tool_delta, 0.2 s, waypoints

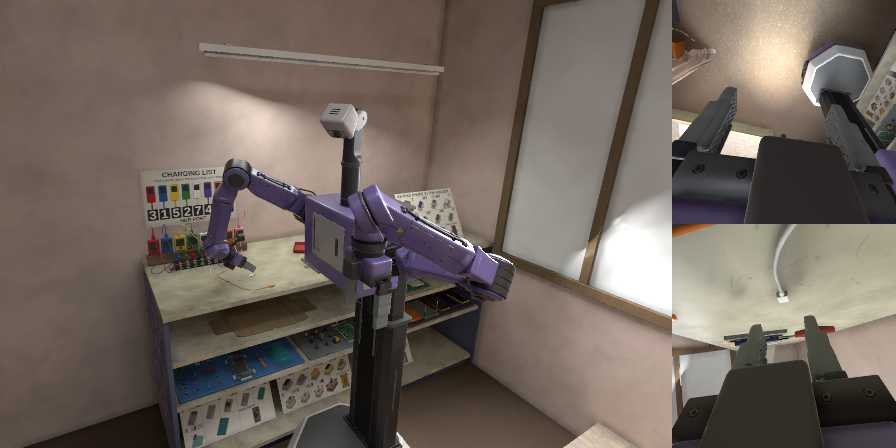R -346 702 1571, 50 64 58, -76 0 65, 42. L 72 403 714, 0 100 0, -51 0 86, 94. Base. Camera 753, 1 30 95, 100 -4 0

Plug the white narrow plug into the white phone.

R501501503500500500500 L500500500 B500500500
